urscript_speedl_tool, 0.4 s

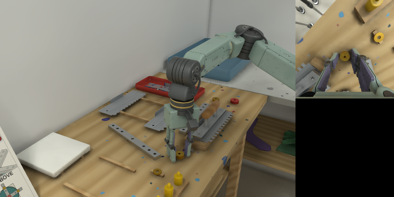R 92 522 751, 0 100 0, -95 0 -30, 37. Base. Camera 1366, 0 43 90, 100 0 0

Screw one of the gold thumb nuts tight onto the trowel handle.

speedl(in_tool([0.000, 0.000, 0.000, 0.00, 0.00, 0.00]), a=5)
rq_move(254)
set_base([0.000, 0.000, 0.000])
